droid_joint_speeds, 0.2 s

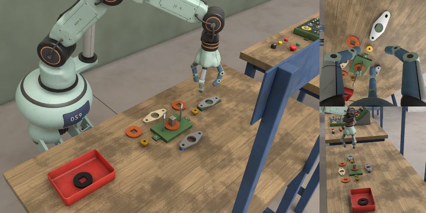R joints -27 27 72 -5 71 39, 502 253 134, 1 0 -100, 98 -19 1, 65, tips 0 -41 147, 35 20 146, -35 20 147. Torso joints 190. Base. Camera 971 -649 791, -47 63 -61, 78 62 5

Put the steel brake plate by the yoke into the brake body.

[-0.22, 0.42, -0.41, 0.00, 0.03, 0.28, 0.54, 0.000, 0.000, 0.000, 0.000, 0.000, 0.000, 0.000, 0.000, 0.000, 0.000, 0.000, 0.000, 0.00]
